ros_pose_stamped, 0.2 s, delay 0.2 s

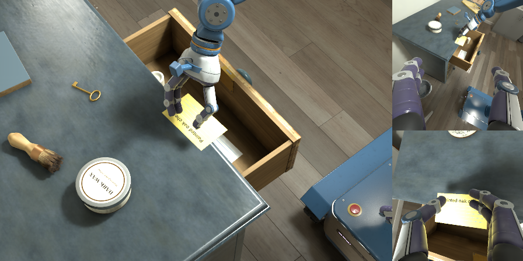R 729 -315 227, 50 24 -83, 20 -97 -16, 43, tips 0 -30 145, 12 29 147, -12 30 147. L 606 99 467, 25 -77 -58, -91 -40 14, 126, tips 0 75 145, 12 -74 147, -12 -74 147. Camera 1102 234 1288, -30 -41 -86, -80 60 -1
right_pose: {position: {x: 0.7293, y: -0.3151, z: 0.2270}, orientation: {x: -0.954, y: -0.074, z: -0.269, w: 0.107}}
right_gripper: {position: 0.0429}
right_thumb: {thumb_x: 0.0000, thumb_y: -0.0303, thumb_z: 0.1455}
right_index: {index_x: 0.0115, index_y: 0.0292, index_z: 0.1466}
right_middle: {middle_x: -0.0115, middle_y: 0.0302, middle_z: 0.1468}
left_pose: {position: {x: 0.6057, y: 0.0988, z: 0.4668}, orientation: {x: 0.762, y: -0.460, z: 0.344, w: 0.299}}
left_gripper: {position: 0.1261}
left_thumb: {thumb_x: 0.0000, thumb_y: 0.0751, thumb_z: 0.1454}
left_index: {index_x: 0.0115, index_y: -0.0741, index_z: 0.1465}
left_middle: {middle_x: -0.0115, middle_y: -0.0741, middle_z: 0.1465}

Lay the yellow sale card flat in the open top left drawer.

right_pose: {position: {x: 0.6805, y: -0.3202, z: 0.2305}, orientation: {x: -0.904, y: 0.117, z: -0.284, w: 0.298}}
right_gripper: {position: 0.0107}
right_thumb: {thumb_x: 0.0000, thumb_y: -0.0071, thumb_z: 0.1380}
right_index: {index_x: 0.0115, index_y: 0.0107, index_z: 0.1416}
right_middle: {middle_x: -0.0115, middle_y: 0.0104, middle_z: 0.1418}
left_pose: {position: {x: 0.6051, y: 0.0976, z: 0.4671}, orientation: {x: 0.762, y: -0.460, z: 0.345, w: 0.298}}
